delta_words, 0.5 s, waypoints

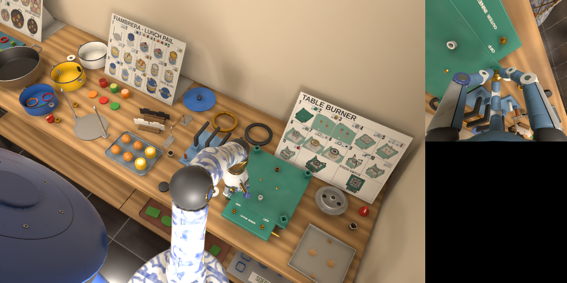R 80 1109 579, -1 100 0, -99 -1 11, 11, tips 0 -13 145, 12 6 145, -12 7 146. Base. Camera 2079, 1 81 58, 100 -1 0

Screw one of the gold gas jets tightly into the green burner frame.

R right 136 away 33 tipaway 1 ccw 22 tipright 1 close 11t500518489i477487484m523486484 B500500500
